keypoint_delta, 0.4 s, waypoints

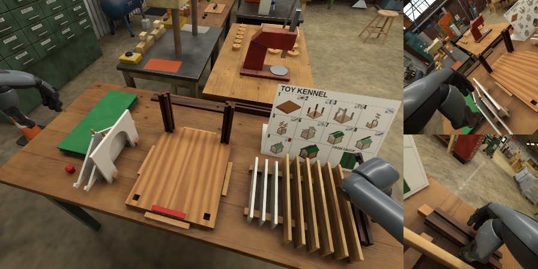R 542 655 250, -10 99 3, 95 10 -30, 50, tips 17 13 124, 27 80 125, 6 80 124, -16 80 121. L -384 318 348, 0 100 0, -42 0 -91, 48, tips 17 -14 123, 26 -79 125, 6 -79 124, -15 -79 121. Base. Head 0 49. Camera 700, 0 75 66, 100 0 0

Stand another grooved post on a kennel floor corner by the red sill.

R498520500495499502504500500t500500500i500499500m500500500r500500500 L500500500502500504498500496t500500500i500499499m500499499r500500500 B500500500
